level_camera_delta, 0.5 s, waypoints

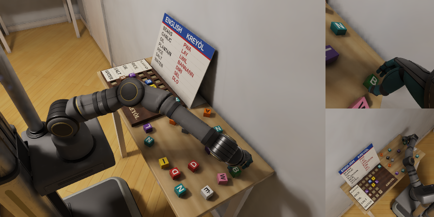R 261 713 442, 0 100 0, 91 0 40, 37, tips 13 14 105, 18 64 106, 3 63 105. Base. Camera 755, 0 69 72, 100 0 0

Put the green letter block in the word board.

R498516500500499500475t499511499i499490499m500493500 B500500499
